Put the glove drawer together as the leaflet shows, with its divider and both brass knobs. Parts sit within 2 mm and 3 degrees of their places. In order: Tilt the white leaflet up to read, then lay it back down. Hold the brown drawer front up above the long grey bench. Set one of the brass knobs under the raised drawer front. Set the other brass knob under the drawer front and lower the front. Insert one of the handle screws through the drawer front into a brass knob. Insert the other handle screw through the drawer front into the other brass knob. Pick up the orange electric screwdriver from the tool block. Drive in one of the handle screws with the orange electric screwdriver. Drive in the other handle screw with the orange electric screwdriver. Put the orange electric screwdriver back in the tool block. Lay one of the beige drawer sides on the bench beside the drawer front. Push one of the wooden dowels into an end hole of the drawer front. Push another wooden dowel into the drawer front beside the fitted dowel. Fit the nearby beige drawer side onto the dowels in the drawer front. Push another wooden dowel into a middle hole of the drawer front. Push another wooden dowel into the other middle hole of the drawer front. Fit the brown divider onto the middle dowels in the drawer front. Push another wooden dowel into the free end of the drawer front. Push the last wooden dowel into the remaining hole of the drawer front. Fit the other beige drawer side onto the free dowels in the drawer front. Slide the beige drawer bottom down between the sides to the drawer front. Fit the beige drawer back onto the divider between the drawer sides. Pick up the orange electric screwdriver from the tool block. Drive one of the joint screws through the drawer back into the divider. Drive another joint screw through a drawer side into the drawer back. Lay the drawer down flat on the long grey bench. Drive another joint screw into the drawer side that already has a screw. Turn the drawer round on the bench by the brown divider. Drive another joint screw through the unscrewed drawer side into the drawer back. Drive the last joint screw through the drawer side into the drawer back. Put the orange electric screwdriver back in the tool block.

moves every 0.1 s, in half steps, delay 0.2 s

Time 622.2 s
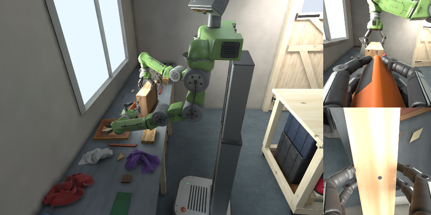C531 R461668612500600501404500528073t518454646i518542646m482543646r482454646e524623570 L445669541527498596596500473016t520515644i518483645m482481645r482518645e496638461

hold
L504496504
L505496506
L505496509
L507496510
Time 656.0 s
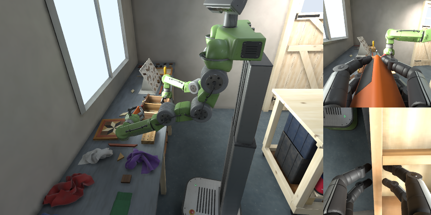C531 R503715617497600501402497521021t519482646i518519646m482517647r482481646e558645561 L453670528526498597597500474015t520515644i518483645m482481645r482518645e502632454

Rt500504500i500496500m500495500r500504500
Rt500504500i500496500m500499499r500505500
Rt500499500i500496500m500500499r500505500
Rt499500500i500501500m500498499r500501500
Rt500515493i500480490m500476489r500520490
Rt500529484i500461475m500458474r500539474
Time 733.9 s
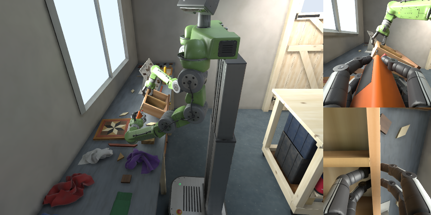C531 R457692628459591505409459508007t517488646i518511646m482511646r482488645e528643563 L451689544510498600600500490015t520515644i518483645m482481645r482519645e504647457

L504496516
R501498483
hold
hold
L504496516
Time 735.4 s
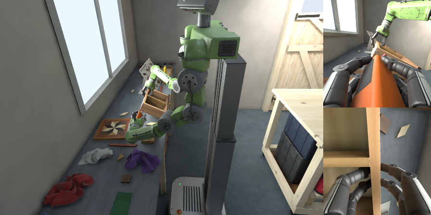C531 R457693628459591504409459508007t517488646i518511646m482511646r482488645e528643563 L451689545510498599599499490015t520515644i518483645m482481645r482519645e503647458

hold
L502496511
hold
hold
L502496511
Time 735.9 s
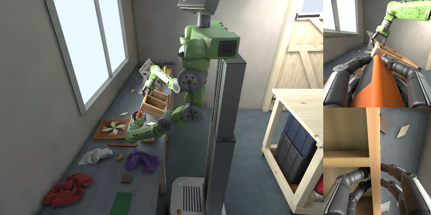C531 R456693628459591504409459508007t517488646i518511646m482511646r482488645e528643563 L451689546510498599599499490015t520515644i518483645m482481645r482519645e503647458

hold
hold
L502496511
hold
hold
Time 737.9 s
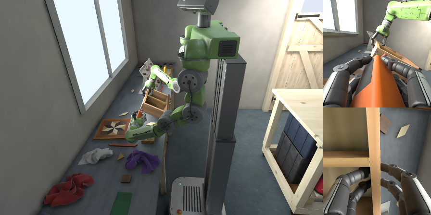C531 R456692627459591504409459508007t517488646i518511646m482511646r482488645e528643563 L451689547510498599599499490015t520515644i518483645m482481645r482519645e503647458

hold
L502496514
hold
hold
L505496514
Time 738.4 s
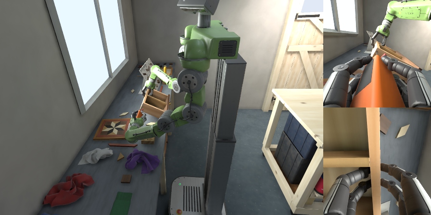C531 R456692628459591504409459508007t517488646i518511646m482511646r482488645e528643563 L451689547510498599599499490015t520515644i518483645m482481645r482519645e503647458

hold
hold
hold
L502496514
hold
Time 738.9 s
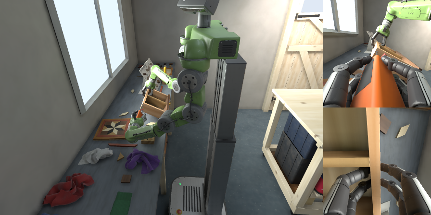C531 R457692628459591504409459508007t517488646i518511646m482511646r482488645e528643563 L451689547510498599599499490015t520515644i518483645m482481645r482519645e503647459

hold
L504496516
hold
hold
hold
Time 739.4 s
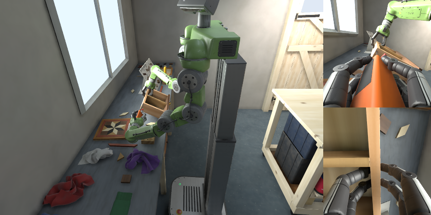C531 R456692628459591504409459508007t517488646i518511646m482511646r482488645e528643563 L451689547510498599599498490015t520515644i518483645m482481645r482519645e503647459

hold
hold
hold
L504496516
hold
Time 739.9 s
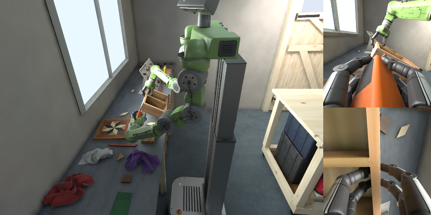C531 R456692628459591504409459508007t517488646i518511646m482511646r482488645e528643563 L451689547510498599599498490015t520515644i518483645m482481645r482519645e503647459

hold
hold
hold
L504494516
hold
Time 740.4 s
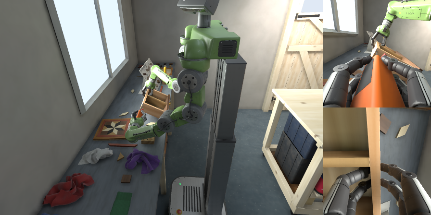C531 R457692628459591504409459508007t517488646i518511646m482511646r482488645e528643563 L451689548510497599599498490015t520515644i518483645m482481645r482519645e503647459

hold
hold
hold
hold
hold
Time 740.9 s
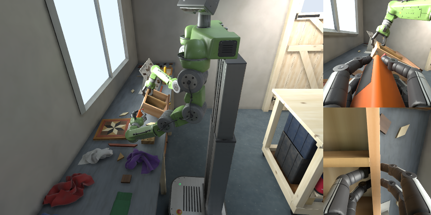C531 R457692628459591504409459508007t517488646i518511646m482511646r482488645e528642563 L451689548510498599599498490015t520515644i518483645m482481645r482519645e503647459

hold
hold
hold
L502496514
hold
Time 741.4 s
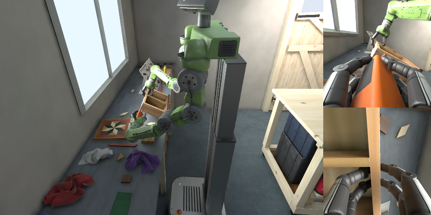C531 R457692628459591504409459508007t517488646i518511646m482511646r482488645e528642563 L451689548510498599599498490015t520515644i518483645m482481645r482519645e503647459

hold
L504496516
hold
hold
hold
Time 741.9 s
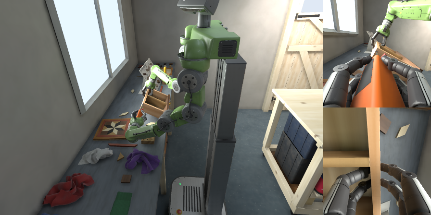C531 R457692628459591504409459508007t517488646i518511646m482511646r482488645e528643563 L451689548510497599599498490015t520515644i518483645m482481645r482519645e503647459

hold
hold
hold
hold
hold
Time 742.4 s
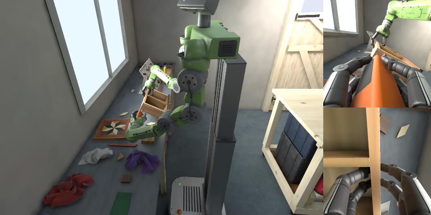C531 R457692628459591504409459508007t517488646i518511646m482511646r482488645e528642563 L451689548510497599599498490015t520515644i518483645m482481645r482519645e503647459

hold
hold
hold
hold
hold
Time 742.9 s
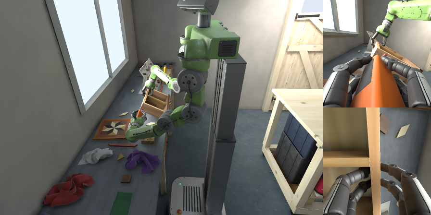C531 R457692628459591504409459508007t517488646i518511646m482511646r482488645e528643563 L451689548510497599599498490015t520515644i518483645m482481645r482519645e503647459

hold
L504496516
hold
hold
hold
hold
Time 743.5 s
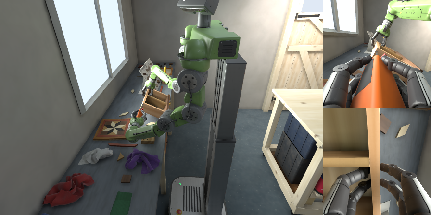C531 R457692628459591505409459508007t517488646i518511646m482511646r482488645e528642563 L451689548510497599599498490015t520515644i518483645m482482645r482519645e503647459

hold
hold
hold
L502494517
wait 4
R500500486 L503496506
R502500490499498499500 L502496493
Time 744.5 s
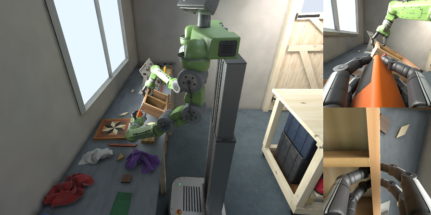C531 R457692628459591505409459508007t517488646i518511646m482511646r482488645e528642563 L451689549510497599599498490015t520515644i518483645m482482645r482519645e503647459

R502500496 L501498483
R504498499500498500500 L500498470
R506496500 L500498462
L500496462
L501496477
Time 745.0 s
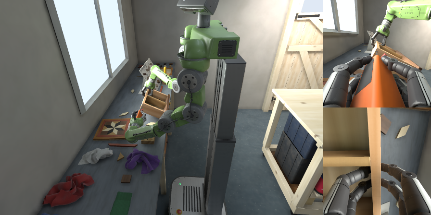C531 R456693628459591504409459507007t518489645i518511646m482511646r482488645e528643563 L451690546510498600600499490015t520515644i518483645m482481645r482518645e504647458

hold
hold
hold
L503498497
hold
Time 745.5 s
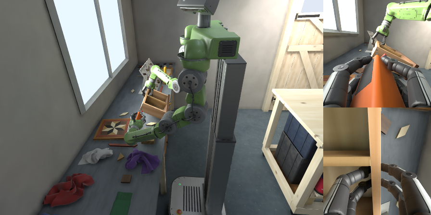C531 R456693628459591504409459507007t518489645i518511646m482511646r482488645e528643564 L450689541510499600600500490015t520515644i518483645m482481645r482518645e505647456

hold
R501496499500498497500
R499500499
R496504498499500493500
R493508498499500490500
R489514500499500487500
